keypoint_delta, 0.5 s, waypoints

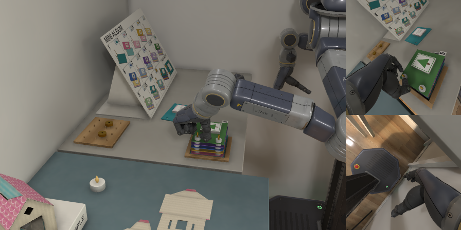R 463 640 1350, 62 76 -18, -76 64 9, 96, tips 15 -12 123, 21 106 124, 4 106 125, -13 107 122, -28 104 102. L 66 552 923, 14 98 13, 68 0 -73, 11, tips 18 -28 107, 18 -64 108, 7 -44 67, -10 -42 59, -21 -41 53. Base. Camera 1401, 0 46 89, 100 0 0

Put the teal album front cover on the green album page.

R500500500500500500500500500 L496463558502503459489503509t496516505i498482505m500500506r500501506l500501506 B500500500
